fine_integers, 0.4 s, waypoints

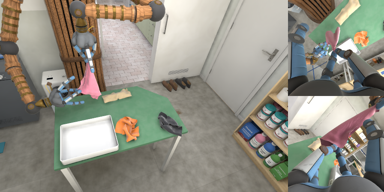R 476 -65 1047, -22 97 8, 97 22 6, 0, tips 0 -7 180, 115 0 177, -1 9 183, -115 0 177. L 470 34 1283, 0 0 -100, -12 99 1, 0, tips 0 8 181, 115 0 177, 1 -6 182, -115 0 177. Base. Camera 1378 15 1860, -64 30 -70, 34 94 9
47633,-6502,104681,-9594,-12749,-11161,0,0,-706,18021,11538,0,17704,-53,862,18320,-11526,7,17699,46985,3394,128273,1899,-31341,-79,0,0,835,18108,11523,16,17671,85,-590,18185,-11547,11,17702,0,0,0

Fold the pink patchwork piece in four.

46583,-11573,104563,-10576,-14597,-11246,30,0,1195,16849,11615,0,17666,-21,-2261,16477,-11620,7,17677,46043,2412,125734,-1077,-31420,-40,0,0,-1277,16839,11530,15,17665,-7,2316,16466,-11589,11,17725,2,1,0
